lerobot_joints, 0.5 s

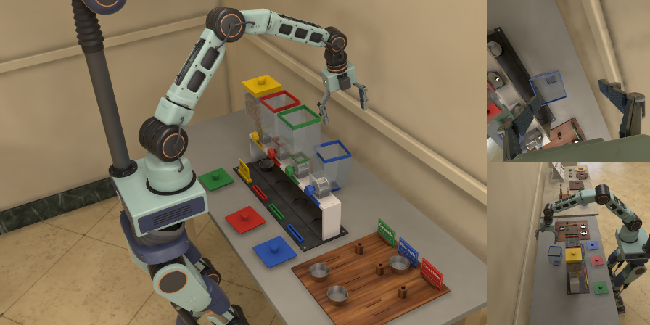R joints -14 38 -20 79 15 55 -89, 656 13 1041, 19 0 -98, 97 -16 19, 125. Torso joints 391. Base. Camera -270 -1274 1945, 32 76 -57, 90 -44 -8
{"j1.pos": -13.8, "j2.pos": 38.0, "j3.pos": -19.7, "j4.pos": 78.7, "j5.pos": 15.0, "j6.pos": 54.8, "j7.pos": -89.0, "grip.pos": 91, "t1.pos": 391.4, "forward.pos": 0.0, "left.pos": 0.0, "turn_left.pos": 0.0}

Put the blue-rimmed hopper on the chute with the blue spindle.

{"j1.pos": -13.0, "j2.pos": 43.8, "j3.pos": -17.7, "j4.pos": 83.0, "j5.pos": 14.3, "j6.pos": 54.9, "j7.pos": -88.8, "grip.pos": 91, "t1.pos": 391.5, "forward.pos": -0.1, "left.pos": 0.0, "turn_left.pos": 0.0}
